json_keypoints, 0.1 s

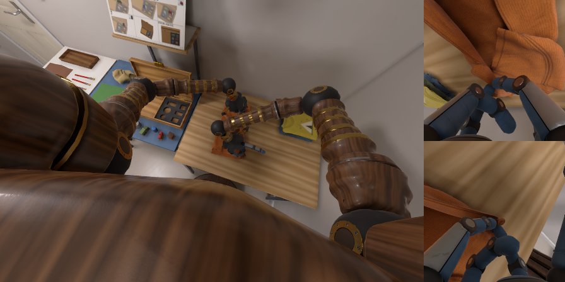R 404 -84 62, 0 -60 -80, -100 1 -1, 1, tips 0 -8 178, 140 0 161, -2 12 179, 26 0 113. L 678 2 80, 16 -36 -92, -30 87 -39, 0, tips 0 8 177, -26 0 114, 1 -12 179, -141 0 161. Base. Head 18 69. Camera 92 19 933, 34 11 -93, 31 -95 0
{"right": {"points": [403.8, -12.3, 158.5, 413.9, -84.1, 62.4, 393.3, -83.8, 62.2], "thumb": [0.0, -8.5, 178.0], "index": [140.2, 0.0, 160.8], "middle": [-1.5, 11.7, 179.0], "ring": [25.8, 0.0, 113.3]}, "left": {"points": [658.2, 45.4, 190.6, 674.6, 11.2, 76.3, 680.6, -6.2, 84.1], "thumb": [0.0, 7.9, 177.2], "index": [-26.2, 0.0, 113.9], "middle": [0.5, -11.5, 178.7], "ring": [-140.6, 0.0, 160.6]}, "base": [0.0, 0.0, 0.000], "head": [0.313, 1.199]}

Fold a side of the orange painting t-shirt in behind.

{"right": {"points": [403.2, -7.8, 154.7, 413.3, -83.0, 61.2, 393.3, -82.8, 61.1], "thumb": [0.0, -3.0, 174.7], "index": [139.9, 0.0, 160.9], "middle": [-0.5, 4.8, 175.4], "ring": [25.8, 0.0, 114.1]}, "left": {"points": [656.8, 50.6, 183.0, 675.0, 15.1, 69.3, 681.7, -1.9, 77.5], "thumb": [0.0, 3.0, 174.2], "index": [-26.2, 0.0, 113.6], "middle": [0.0, -5.8, 176.0], "ring": [-140.5, 0.0, 160.7]}, "base": [-0.1, 0.1, 0.000], "head": [0.313, 1.197]}
